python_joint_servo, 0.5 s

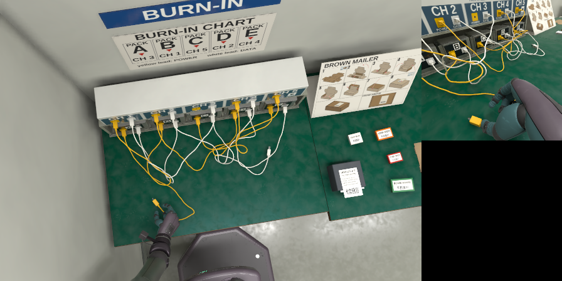R joints -72 56 -15 125 78 -40 58, 399 225 70, 54 34 -77, 54 -84 0, 13, tips 16 27 125, 15 67 125, 7 43 74, -10 40 66, -22 39 60. Torso joints 703. Base. Camera 363 34 1581, 18 -4 -98, -17 -99 0
arm.servo_j([-1.256, 0.986, -0.262, 2.180, 1.357, -0.697, 1.011])
arm.gripper.move(0.013)
arm.move_thumb(0.016, 0.027, 0.125)
arm.move_index(0.015, 0.067, 0.125)
arm.move_middle(0.007, 0.043, 0.074)
arm.move_ring(-0.010, 0.040, 0.066)
arm.move_little(-0.022, 0.039, 0.060)
torso.move(0.703)
base.move(0.000, 0.000, 0.000)

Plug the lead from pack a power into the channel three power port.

arm.servo_j([-1.252, 1.030, -0.241, 2.121, 1.442, -0.703, 0.978])
arm.move_thumb(0.015, 0.027, 0.125)
arm.move_index(0.016, 0.067, 0.125)
arm.move_middle(0.006, 0.043, 0.073)
arm.move_little(-0.021, 0.039, 0.059)
